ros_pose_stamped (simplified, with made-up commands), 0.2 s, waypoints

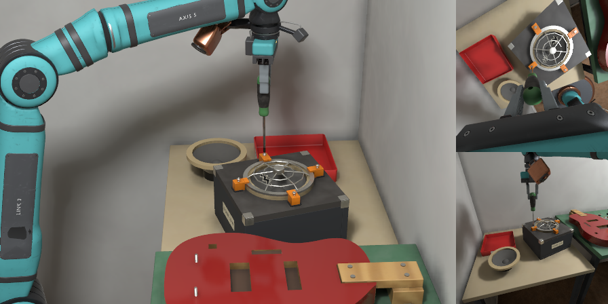R 681 -171 1109, 0 0 -100, -71 -70 0, 31. Base. Camera -357 -1456 1814, 52 72 -47, 81 -59 -2
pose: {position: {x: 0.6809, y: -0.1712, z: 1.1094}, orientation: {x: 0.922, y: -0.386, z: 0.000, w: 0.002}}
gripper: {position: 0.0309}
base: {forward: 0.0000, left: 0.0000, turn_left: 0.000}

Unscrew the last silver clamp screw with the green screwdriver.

pose: {position: {x: 0.6800, y: -0.1716, z: 1.1100}, orientation: {x: 0.758, y: -0.652, z: -0.002, w: 0.001}}
gripper: {position: 0.0001}
base: {forward: 0.0006, left: 0.0005, turn_left: 0.000}
